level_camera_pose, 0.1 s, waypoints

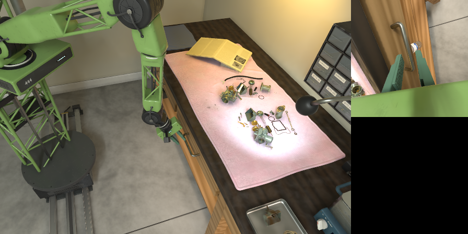R 72 979 758, 57 82 -2, -79 55 -27, 27. Base. Camera 1077, 3 73 69, 100 -4 0
R518745440557582498421555473027 B500500500

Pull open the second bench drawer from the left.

R526755441558582497421555474027 B500500499
